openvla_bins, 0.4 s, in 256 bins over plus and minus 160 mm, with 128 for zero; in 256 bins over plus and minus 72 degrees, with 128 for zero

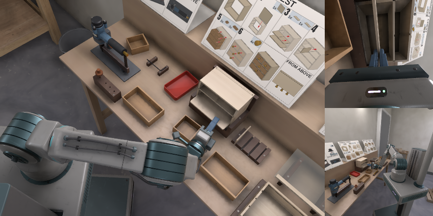R 202 50 1070, 58 -69 44, 4 -51 -86, 5. Base. Camera 1030, 4 -51 -86

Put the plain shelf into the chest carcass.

147 113 138 128 128 128 0 128 128 128
